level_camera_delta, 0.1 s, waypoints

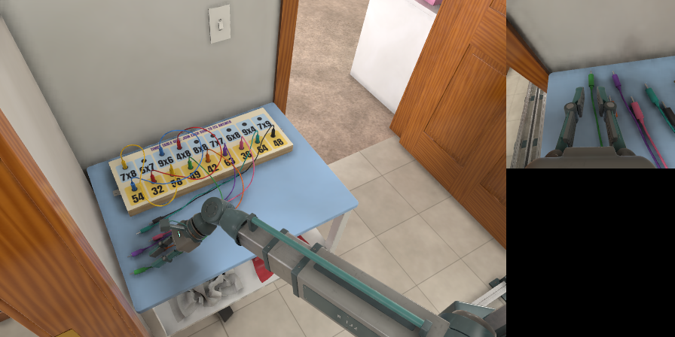R -244 981 469, -76 57 -30, -37 0 93, 22. Base. Camera 1030, 2 78 63, 100 -2 0

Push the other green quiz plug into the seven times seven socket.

R479510493500500500500 B500500500
